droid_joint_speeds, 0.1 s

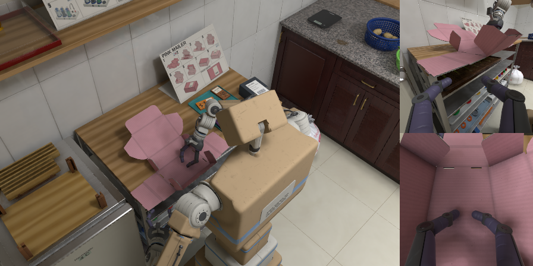R joints 63 19 -72 80 -63 -4 140, 406 -13 17, -1 60 -80, 100 -2 -2, 22, tips 0 -21 145, 0 18 145. L joints -21 54 -42 99 18 32 120, 293 236 -16, 71 -69 -12, -69 -72 -1, 57, tips 0 37 146, 0 -37 147. Torso joints 522. Base. Camera -455 704 1484, 48 -46 -75, -69 -73 0

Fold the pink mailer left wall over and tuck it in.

[0.00, 0.00, 0.00, 0.01, 0.00, 0.00, 0.00, 0.77, 0.000, 0.000, 0.000, 0.000, 0.000, 0.000, 0.06, -0.01, 0.02, -0.01, -0.05, -0.03, 0.01, 0.55, 0.000, 0.000, 0.000, 0.000, 0.000, 0.000, 0.000, 0.000, 0.000, 0.00]
